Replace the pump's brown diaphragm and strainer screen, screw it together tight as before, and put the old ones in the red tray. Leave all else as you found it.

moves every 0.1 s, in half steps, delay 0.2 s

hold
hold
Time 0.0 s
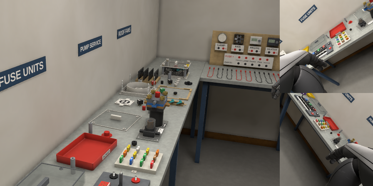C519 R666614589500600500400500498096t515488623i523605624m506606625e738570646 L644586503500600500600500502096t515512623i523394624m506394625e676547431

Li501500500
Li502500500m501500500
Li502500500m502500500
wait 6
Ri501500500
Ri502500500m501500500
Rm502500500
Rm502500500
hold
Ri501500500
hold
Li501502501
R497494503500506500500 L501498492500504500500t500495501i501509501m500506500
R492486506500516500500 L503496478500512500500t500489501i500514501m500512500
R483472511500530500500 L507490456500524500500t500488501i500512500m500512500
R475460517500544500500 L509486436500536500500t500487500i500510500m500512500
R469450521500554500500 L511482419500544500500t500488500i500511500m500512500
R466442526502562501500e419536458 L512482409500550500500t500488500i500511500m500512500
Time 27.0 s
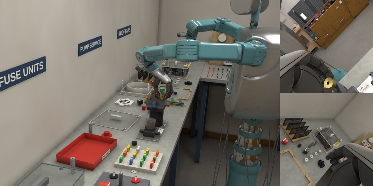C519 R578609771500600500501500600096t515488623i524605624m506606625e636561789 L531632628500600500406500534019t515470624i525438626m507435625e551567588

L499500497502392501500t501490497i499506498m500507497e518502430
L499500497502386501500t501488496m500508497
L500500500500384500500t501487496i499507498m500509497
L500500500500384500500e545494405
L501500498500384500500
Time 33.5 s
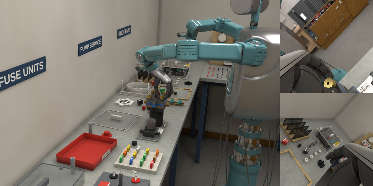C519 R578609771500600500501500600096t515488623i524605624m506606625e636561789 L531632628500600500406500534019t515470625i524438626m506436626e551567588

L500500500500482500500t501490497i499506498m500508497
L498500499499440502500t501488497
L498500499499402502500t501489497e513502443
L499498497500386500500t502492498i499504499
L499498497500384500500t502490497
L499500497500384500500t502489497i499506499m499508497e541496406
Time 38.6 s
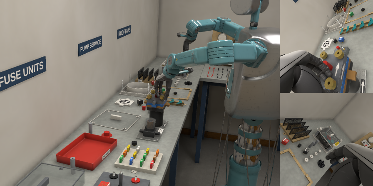C519 R578609771500600500501500600096t515488623i524605624m506606625e636561789 L532631628500600500550500413030t515475624i524430626m507431626e575561546

L501500503500584500500m500498500
L501500503500594500500m500497500
L501500503500606500500e446514566
L499502502500614500500
Re500506500 L499502502500616500500m500501500e443508593
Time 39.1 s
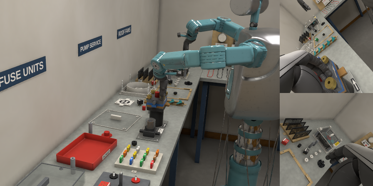C519 R578609771500600500501500600096t515488623i524605624m506606625e636560789 L531631627500600499480499402030t515476624i524430626m506431625e568566552

L499504502500616500500m500501500
L497502501500616500500e458500598
L500504500497616501500
L498502499497616503500i500502500e476492583
L498502499497592501500t500496500i500506500m500505500
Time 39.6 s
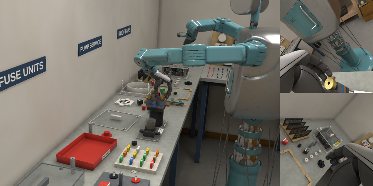C519 R578609771500600500501500600096t515488623i524605624m506606625e636561789 L531632628501600501405501468030t515476624i524430626m506431625e555568575

L498500499497554501500
L499500497499524502500t500496500i500506500m500505500
Lt500496500m500504500
Lt500496500m500501500
Lt500499500m500501499
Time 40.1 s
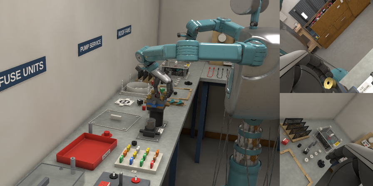C519 R578609771500600500501500600096t515488623i524605624m506606625e636561789 L531632628500600500406500533021t515472624i524436626m506435625e551568588

Lt500496499i499505499m500504499
L500502500t501491497i499508497m500507497
Lt501489496m500508497
L500500500500472500500t501488496i498508497
L498500499500426500500t501492498i498505499m500505498e509502461
L499500497500396500500
L501500498500386500500e526502418
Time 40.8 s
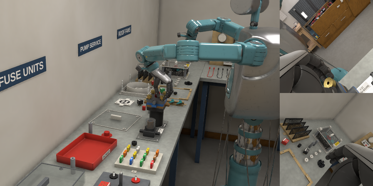C519 R578609771500600500501500600096t515488623i524605624m506606625e636561789 L531632628500600500404500527016t515469624i524439625m507437625e552568586

L500500500500384500500t502490498i499507498m499507498
L500500500500384500500t502489497e543494407
L501500498502384501500t502488497i499508498
L501500498502384501500m500507497e558490410
L499500497502390501500
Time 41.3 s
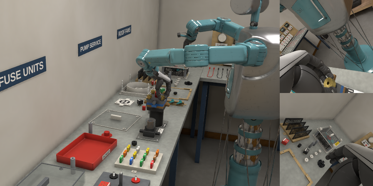C519 R578609771500600500501500600096t515488623i524605624m506606625e636561789 L532632628500600499425499434016t515469624i524439626m506437625e559568566

L499502497502398501500
L500502500500406500500e540480457
L500500500500418500500
L500500500502426501500
L503502499502430501500
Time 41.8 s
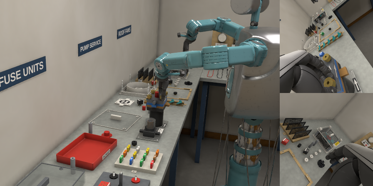C519 R578609771500600500501500600096t515488623i524605624m506606625e636561789 L532632628500600499512499401016t515469624i525439626m506437625e572564549

L503502499500428500500
L500502500498424499500
Re499500502 L500500500500418500500e489534507
L500500500500408500500
L500500500500396500500
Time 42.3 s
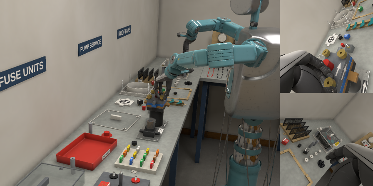C519 R578609771500600500501500600096t515488623i524605624m506606625e636561789 L532632628500600500570499429016t515469624i525439626m506437625e575562546

L499500502500388500500
L500500500500386500500
L498500499500384500500e437500603
L498500499498384499500
L500500500498384499500e457486600
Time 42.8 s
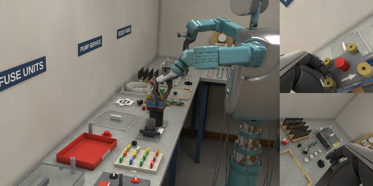C519 R578609771500600500501500600096t515488623i524605624m506606625e636561789 L532632628501600501599499514016t515469624i525439626m506437625e563567560

L500502500498388499500t501489497i498506498m500505499e468462599
L500500500497416501500t501496499i499503499m500502499e482458570
L500498500499452502500t500501500i500499500m500499500e493474538
L500500500500482500500i500499500
Lt500502500i500498500m500499500
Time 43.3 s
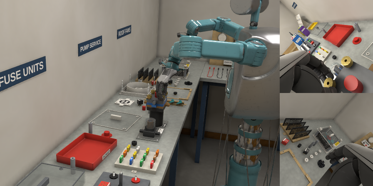C519 R578610771500600500501500600096t515488623i524605624m506606625e636560789 L531632628500600500545500589016t515469624i524439626m506437625e553562583

Lt501502500i500498500m500498500
L500500500500500500500t501505500i500495500m500496500
Li499492499m500494499
Li499494499m500496500
L500500500500508500500t500501500i499498500m500499500
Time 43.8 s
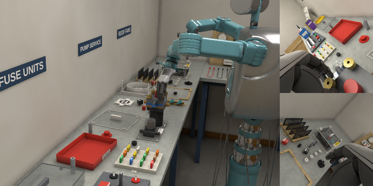C519 R578609771500600500501500600096t515488623i524605624m506606625e636560789 L531632628500600500538500593023t515473624i525435626m506434625e553561585

L500500500500546500500
L501498498500588500500i500501500e517478449
Re498508499 L501496498500610500500
L503496499502614501500
L503500499500614500500e548500398
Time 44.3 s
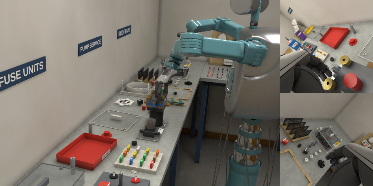C519 R578609771500600500501500600096t515488623i524605624m506606625e636560789 L531632628500600500565500576030t515476624i524430626m506431625e554559580

L503498499500616500500
L503498499501616498500
L501500498501612498500
L498500499502600501500
L496500499502586501500
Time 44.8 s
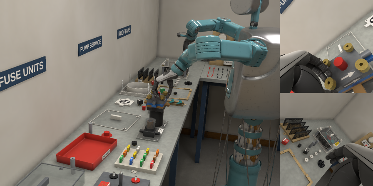C519 R578609771500600500501500600096t515488623i524605624m506606625e636561789 L532631628501600499598499482030t515476624i524431625m506431625e567559555

L499500497502578501500
L499500497502572501500
Re501500498 L496498499500568500500e498514499
L496500499500568500500
L498502499500574500500
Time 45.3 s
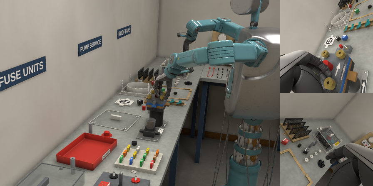C519 R578609771500600500501500600096t515488623i524605624m506606625e636561789 L532631628500600500557500418030t515476624i524431625m506431625e576560546

L500500500500580500500
L503500503500586500500
L501500503500598500500m501497501
L499500502500610500500e441508575
L499502502500616500500
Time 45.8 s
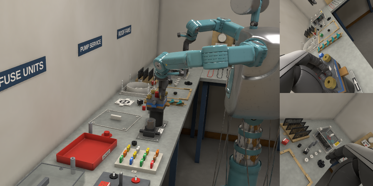C519 R578609771500600500501500600096t515488623i524605624m506606625e636561789 L532631627500600500492500400030t515476624i524431625m506432625e570565550

L499502502500616500500m500501500
L500502500500616500500e452506596
L500504500497616501500
L497504501497616503500e472496588
L497504501497612501500t500498500i500502500m500503500
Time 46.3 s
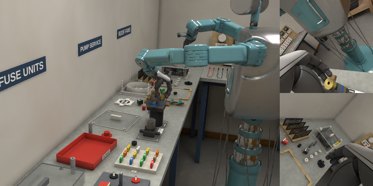C519 R578609771500600500501500600096t515488623i524605624m506606625e636561789 L531632628501600501411501454030t515476624i524431625m507431625e556568572

L498500499497580501500t500495500i500505500m500505500
L499500497497544501500m500506500
L499500497499518502500t500496500i500505500m500505500
Lt500496500i500504500m500501500
Lt500501500i500501500m500501499
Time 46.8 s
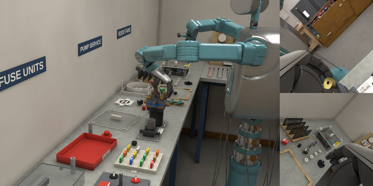C519 R578609771500600500501500600096t515488623i524605624m506606625e636561789 L531632628501600500405500532022t515472624i524435625m507435626e551568587

Lt500495499i500502499m499504498
Lt501491497i499504498m499507497
L500500500500478500500m500506498e503492491
L500500500500436500500t501491498i499504499m500506498
L500500500500400500500
L501500498500386500500i499505499m500506498e523504421
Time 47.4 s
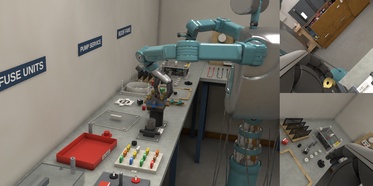C519 R578609771500600500501500600096t515488623i524605624m506606625e636561789 L531632628500600500404500529017t515470624i524437625m506437625e552567587

L501500498500384500500t501490497m500507498
L501500498500384500500t501488496i499506498m500508497e541494406
L501500498502384501500
L501500498502386501500
L501500498502390501500e556488424
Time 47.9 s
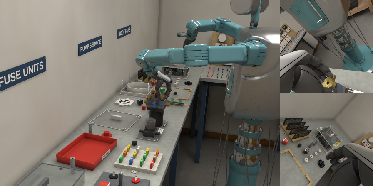C519 R578609771500600500501500600096t515488623i524605624m506606625e636561789 L532632628500600499423499436017t515469624i524437625m507437625e558568567

L501500498500398500500
L501500498500404500500
L501500498502416501500
L501500498502426501500
L502500501500430500500
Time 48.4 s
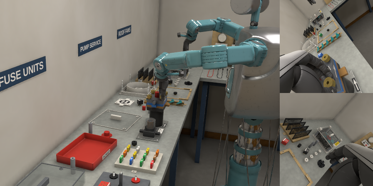C519 R578609771500600500501500600096t515488623i524605624m506606625e636561789 L532632628500600499508499400017t515469624i524437625m507437625e572565549

L502500501498428499500e512518489
L502500501500424500500
L500500500499420502500
L500500500499412502500
L499500502499400502500
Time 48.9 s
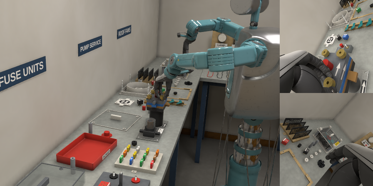C519 R578610771500600500501500600096t515488623i524605624m506606625e636561789 L532632628501600500569499427017t515469624i524437625m507437625e576566545

L499500502500390500500e437498572
L499498502500386500500
L499498502498384499500e433500604
L499500502498384499500
L499500502498384499500e454492603
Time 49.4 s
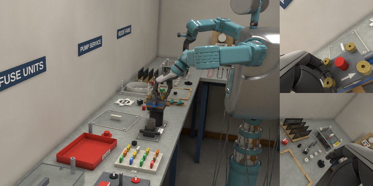C519 R578609771500600500501500600096t515488623i524605624m506606625e636561789 L532632628500600501600499510017t516469624i524437625m507438625e564567559

L500500500498386499500e466462598
L500496500497408501500e480452578
L500492500498446499500e491468544
L500492500498476499500e497484520
Lt500490498i499505499m499507498e499492508
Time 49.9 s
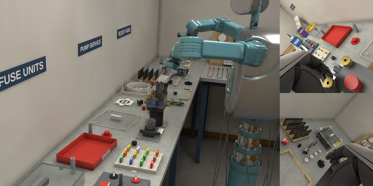C519 R578610771500600500501500600096t515488623i524605624m506606625e636561789 L531632628500600501547500588017t516469624i524437625m507438625e553562583

Lt500492498i499504499m499506498
hold
Lm500505498
L500494500
L499480497500504500500e504480493
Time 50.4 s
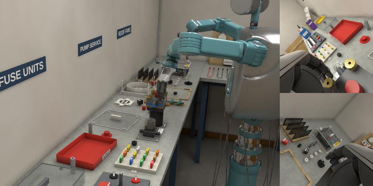C519 R578609771500600500501500600096t515488623i524605624m506606625e636561789 L532631628500600500537500593017t516470624i524438625m506438625e553560585

L499472491500514500500e510462484
L500480475500536500500e517466462
L499496460500556500500e525484426
L497510448501570498500t500491498e535504404
L495518446501576498500t500489497i499505499m500506498
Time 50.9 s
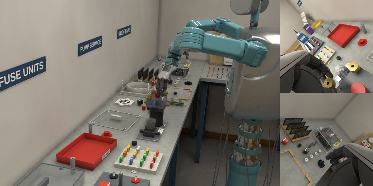C519 R578610771500600500501500600096t515488623i524605624m506606625e636561789 L531627626500600500548500587017t516470624i524438625m506438625e555554581

L497522446500580500500t500488496m500507497
L497524446502580501500t500487496i499506498e580542377
L498530444500580500500e596560381
L498532444500578500500e606566393
L496534444500578500500
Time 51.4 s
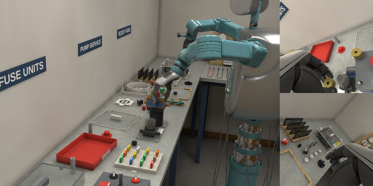C519 R578609771500600500501500600096t515488623i524605624m506606625e636561789 L530631612501600500593499537017t515469624i523438625m506438625e569559553

L496538444500578500500
L497538446500576500500
L497540448500572500500
L497538454502564501500
L495536460501558503500
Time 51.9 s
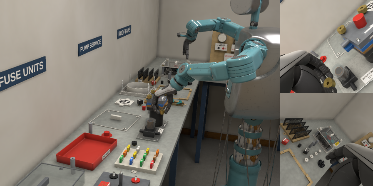C519 R578609771500600500501500600096t515488623i524605624m506606625e636561789 L530641598501600499595499468016t515469624i523438625m506438625e594572533

L496536463499556502500
L496542463499554502500
L498546463500554500500
L497552465500552500500
L498564470500548500500e461518522
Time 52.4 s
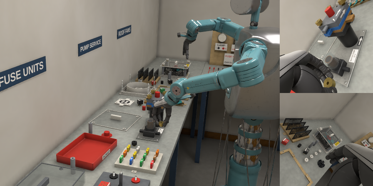C519 R578609771500600500501500600096t515488623i524605624m506606625e636561789 L529651587500600500565499424016t515469624i523438625m506438625e597573531

L500568477499538502500e456524523
L502562488499522502500e466522520
L497544497499510502500
L500536500t499492498i500504499m500505498
L500526500t499496499i500502500m500503499
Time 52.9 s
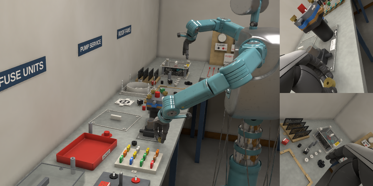C519 R578609771500600500501500600096t515488623i524605624m506606625e636561789 L528667579500600499534500406016t515469624i523438625m506438625e588577536

L501512498500500500500t500499500i499500500m500501500
L500500500t501500500i499499500m500499500
Lt500501500i500498500m500498500
Lt500501500i500498500m500498500
Lt500502500i500498500m500497500
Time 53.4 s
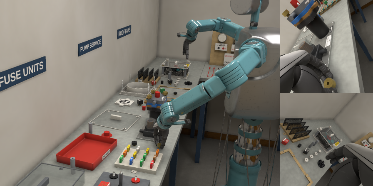C519 R578609771500600500501500600096t515488623i524605624m506606625e636561789 L529672579500600499533500406019t515471624i523437625m506437626e585579538

Lt500504500i500496500m500494500
hold
Li500497500
L500498500
L500482500
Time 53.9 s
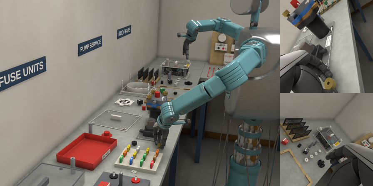C519 R578609771500600500501500600096t515488623i524605624m506606625e636561789 L528672579500600499533500406028t515475624i523432625m506431626e585579538

L502464501
L501444503500502500500
L499430508500508500500
L496416524500520500500
L496408543500532500500
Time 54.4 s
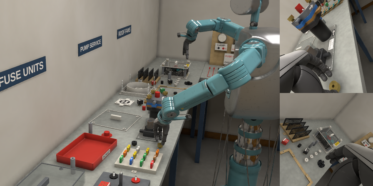C519 R578609771500600500501500600096t515488623i524605624m506606625e636561789 L529665579500600499532500405030t515476624i523431625m506430626e588577536

L493408557501542498500
L493416565501548498500
L492426571500554500500e440478539
L493432576500558500500
L492438578500560500500
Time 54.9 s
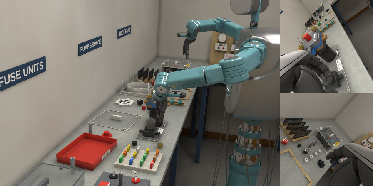C519 R578609771500600500501500600096t515488623i524605624m506606625e636561789 L527643591500600500503500400030t515476624i523431625m506430626e585573538

L492446580501560498500
L491452582501560498500
L491456582500560500500
L491460582500562500500e438480595
L492466584500564500500e443482605
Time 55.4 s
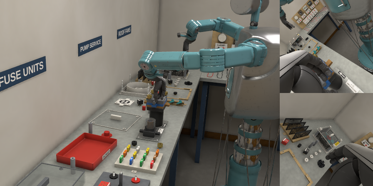C519 R578609771500600500501500600096t515488623i524605624m506606625e636561789 L525627611500600500450500413030t515476624i523431625m506430626e567568553

L492472586500564500500e450488614
L492478586500564500500e457492625
L492488586500564500500e467498634
L492502584500564500500e480506639
L493524576500556500500
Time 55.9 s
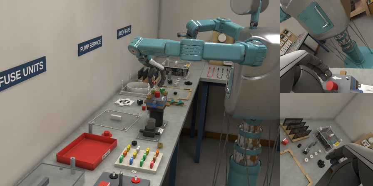C519 R578609771500600500501500600096t515488623i524605624m506606625e636561789 L523618633500600500411500455030t515476624i523431625m506430626e553564582

L494542561499546502500
L496552537499528502500
L497552514499512502500t500497500i500502500m500504499
L499548502t500495500i500504500m500506499
L500538500i500504500
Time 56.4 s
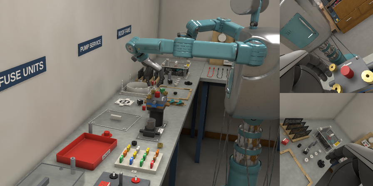C519 R578609771500600500501500600096t515488623i524605624m506606625e636561789 L521625651500600500400500499030t515476624i523431625m506430626e551570612

L499522502t500496500i500505500m500505500
Lt500496500i500505500m500504500
Lm500499500
Lt500491498i500504499m500504498
Lt502480493i499508497m499510496
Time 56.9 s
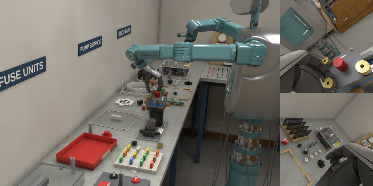C519 R578609771500600500501500600096t515488623i524605624m506606625e636561789 L521633651500600500400500500019t515470624i524437625m506436625e551574614

Lt502479492i498509496m499512495
Lt502482493m500510496
L500500500500476500500t501481493i498510497m500512496
L500500500500430500500e492492425
L501498498500398500500i499510497
L501498498500386500500t501479493i499511497m500512495e504486366
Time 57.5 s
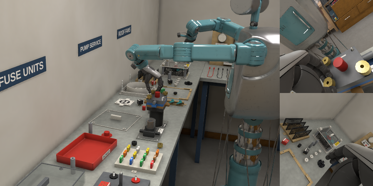C519 R578609771500600500501500600096t515488623i524605624m506606625e636561789 L521633651500600500400500494016t516468624i523438625m506436625e551574613

L501500498502384501500t502476491i498512496m500514494
L501500498502382501500t503473489i498513495m499515493e526476374
L501498498503386499500t503472488m499516493
L498500499503394499500
L498500499500406500500i497513495e523452451
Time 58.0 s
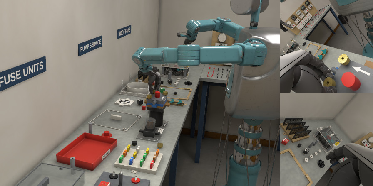C519 R578609771500600500501500600096t515488623i524605624m506606625e636561789 L522633651499600499450499413015t515468624i524439625m507437625e553570581

L500498500500424500500
L500498500502440501500e511442493
L500500500502448501500
L500500500500450500500
L501500498499450497500t503475490i497511496m498515494e504456518
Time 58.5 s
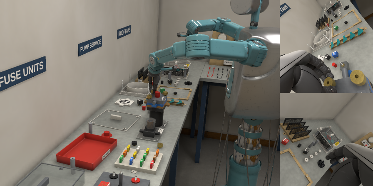C519 R578609771500600500501500600096t515488623i524605624m506606625e636561789 L522633651500600500525500403015t515468624i524439625m507437625e558558570

L500500500499448497500t502481493i498508497m499512495e501492503
L500500500500446500500m499512495e498526489
L500500500502444501500t503478491i498511496m500514494e494542487
Re501500498 L500500500500438500500t503475491i498512496m499515494e491550495
L498500499500416500500t503474489i497513495m499516493
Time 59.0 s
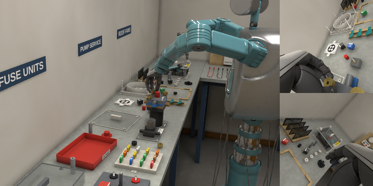C519 R578609771500600500501500600096t515488623i524605624m506606625e636562789 L522633651500600499566499424015t515468624i524439625m506436625e559552572

L498500499500394500500t503472488
L497498501500384500500i497514495
L498498499500384500500e474508595
L498498499500384500500e480504601
L498498499500384500500e487504606
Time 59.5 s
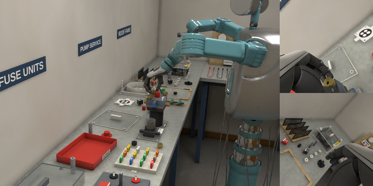C519 R578609771500600500501500600096t515488623i524605624m506606625e636562789 L522633652501600500600499494015t516468624i523439625m506437625e554560581

L498498499497384501500
L499500497498384499500e499514589
L499500497500386500500e504508582
L499498497499398502500t502481494i499508498m500510496
L501498498499432502500t500496499i500502499m500503499
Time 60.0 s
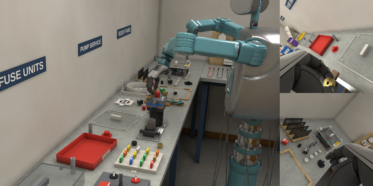C519 R578609771500600500501500600096t515488623i524605624m506606625e636561789 L521633652501600500554499584015t516468624i524439625m506437625e551563606

L501498498500466500500t500501500i500499500m500499500
L500500500500488500500t500501500i500498500m499499500
Lt501501500i500498500m499498500
Lt501502500i500497500m499498500
Lt501506499i500494500m499494499
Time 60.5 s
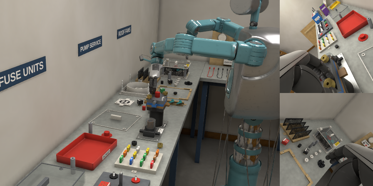C519 R578609771500600500501500600096t515488623i524605624m506606625e636561789 L521633652500600500503500600019t515470624i524438625m507436626e551566615

Lt500505500m499494499
Lm499493499
L504498495500522500500m499493500
L504498495500564500500m499493501
L501498496500600500500e497464442
